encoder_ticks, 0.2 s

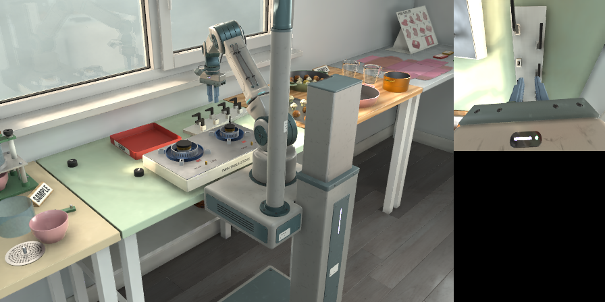R joints 10 44 -21 74 16 65 46, 624 -234 117, -2 1 -100, 98 19 -1, 22. Torso joints 481. Base. Camera -801 1013 795, 66 -61 -44, -69 -73 -1
2163,2551,1806,2893,2231,2792,2573,22,481,0,0,2048

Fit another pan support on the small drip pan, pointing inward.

2171,2610,1800,2816,2247,2806,2625,22,481,0,0,2048
